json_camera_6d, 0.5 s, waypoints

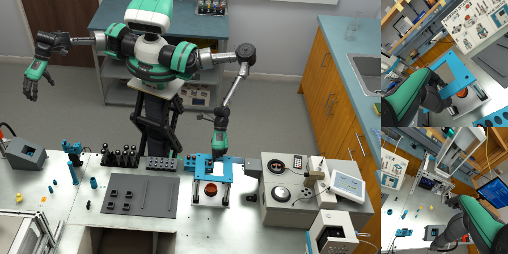R -634 -155 1508, -4 72 70, -43 62 -66, 96, tips 15 -12 123, 21 106 124, 4 106 125, -13 107 122, -28 104 102. L 113 145 1678, -6 78 63, 6 -63 78, 15, tips 15 -25 124, 15 -65 126, 7 -45 62, -10 -42 56, -22 -42 51. Base. Camera 1468, 4 -72 -70
{"right": {"position": [-0.634, -0.155, 1.508], "rotation": [0.904, 0.322, -0.281, -0.426, 0.620, -0.659], "gripper": 0.096, "thumb": [0.015, -0.012, 0.123], "index": [0.021, 0.106, 0.124], "middle": [0.004, 0.106, 0.125], "ring": [-0.013, 0.107, 0.122], "little": [-0.028, 0.104, 0.102]}, "left": {"position": [0.113, 0.145, 1.678], "rotation": [-0.996, -0.086, 0.007, 0.060, -0.625, 0.778], "gripper": 0.015, "thumb": [0.015, -0.025, 0.124], "index": [0.015, -0.065, 0.126], "middle": [0.007, -0.045, 0.062], "ring": [-0.010, -0.042, 0.056], "little": [-0.022, -0.042, 0.051]}, "base": [0.000, 0.000, 0.000]}

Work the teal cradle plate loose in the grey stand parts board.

{"right": {"position": [-0.634, -0.155, 1.508], "rotation": [0.904, 0.323, -0.281, -0.426, 0.620, -0.659], "gripper": 0.096, "thumb": [0.015, -0.012, 0.123], "index": [0.021, 0.106, 0.124], "middle": [0.004, 0.106, 0.125], "ring": [-0.013, 0.107, 0.122], "little": [-0.028, 0.104, 0.102]}, "left": {"position": [0.113, 0.145, 1.678], "rotation": [-0.996, -0.089, 0.005, 0.059, -0.623, 0.780], "gripper": 0.001, "thumb": [0.017, -0.046, 0.119], "index": [0.019, -0.043, 0.118], "middle": [0.006, -0.045, 0.062], "ring": [-0.011, -0.043, 0.055], "little": [-0.021, -0.042, 0.051]}, "base": [0.000, 0.000, 0.000]}
